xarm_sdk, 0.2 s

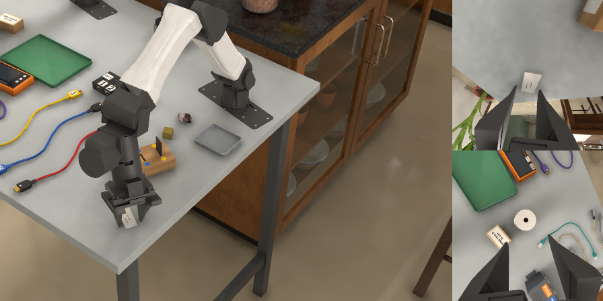R 351 -333 926, 33 30 -90, 94 -13 30, 75. L 488 444 814, 14 36 -92, -94 34 -1, 41. Camera 1087 1281 1912, -54 -52 -66, -73 68 5
right.set_servo_cartesian([350.8, -333.2, 926.4, 161.5, -18.9, 88.1])
right.set_gripper_position(850)
left.set_servo_cartesian([487.9, 443.7, 813.7, -179.3, 22.4, -109.4])
left.set_gripper_position(465)

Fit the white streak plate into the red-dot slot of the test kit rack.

left.set_servo_cartesian([485.0, 444.7, 813.6, -180.0, 22.3, -109.5])
left.set_gripper_position(216)
